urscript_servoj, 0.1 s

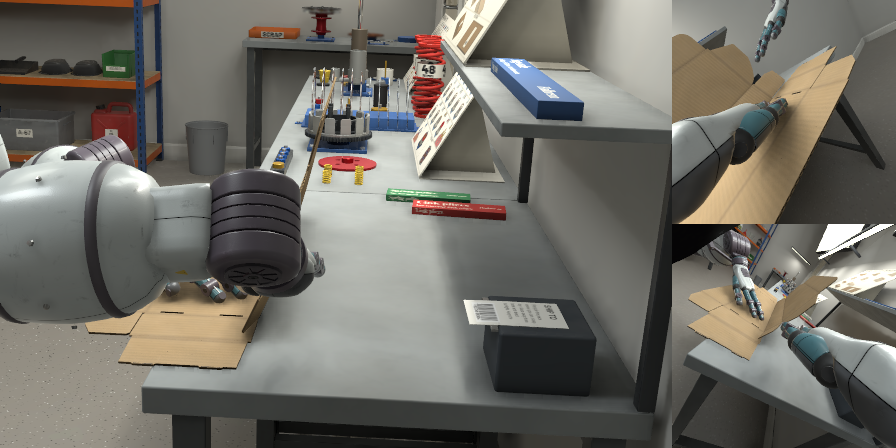R joints 72 45 -23 65 100 -89 -85, 785 -425 801, 11 23 -97, 10 97 24, 36, tips 72 128 91, 38 178 119, 6 190 125. L joints 36 14 -39 121 1 -67 7, 587 -71 698, 26 -2 -96, -79 57 -23, 36, tips 72 -128 92, 38 -178 119, 6 -190 126. Torso joints 389. Base. Camera 867 -1323 1221, -3 96 -29, 100 5 4
servoj([1.2556, 0.7906, -0.4056, 1.1350, 1.7374, -1.5506, -1.4804]) # right
rq_move(179) # right
set_thumb([0.072, 0.128, 0.091]) # right
set_index([0.038, 0.178, 0.119]) # right
set_middle([0.006, 0.190, 0.125]) # right
servoj([0.6344, 0.2415, -0.6732, 2.1117, 0.0235, -1.1740, 0.1291]) # left
rq_move(179) # left
set_thumb([0.072, -0.128, 0.092]) # left
set_index([0.038, -0.178, 0.119]) # left
set_middle([0.006, -0.190, 0.126]) # left
set_torso([0.389])
set_base([0.000, 0.000, 0.0000])

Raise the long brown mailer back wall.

servoj([1.2626, 0.7846, -0.4092, 1.1204, 1.7341, -1.5526, -1.4865]) # right
servoj([0.6790, 0.2225, -0.6863, 2.0606, 0.0584, -1.2966, 0.1073]) # left
rq_move(211) # left
set_thumb([0.072, -0.127, 0.093]) # left
set_index([0.039, -0.163, 0.133]) # left
set_middle([0.010, -0.176, 0.139]) # left
